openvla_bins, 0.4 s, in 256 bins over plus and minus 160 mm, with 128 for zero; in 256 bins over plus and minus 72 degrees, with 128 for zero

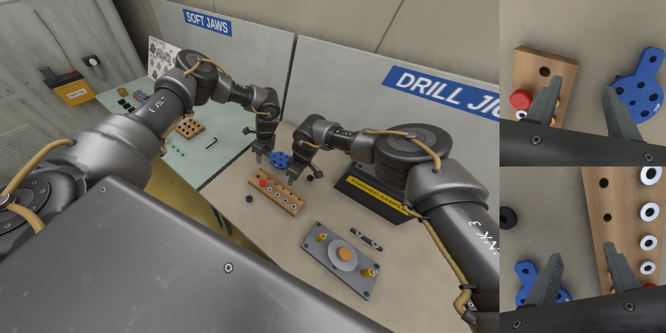R 193 54 736, 0 59 81, -62 64 -46, 48. L 61 -43 782, 1 59 81, 62 -64 46, 48. Base. Head 27 54. Camera 710, 0 -59 -81

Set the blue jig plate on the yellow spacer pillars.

128 128 128 128 128 128 111 128 128 128 128 128 128 111 199 129 130 128 128
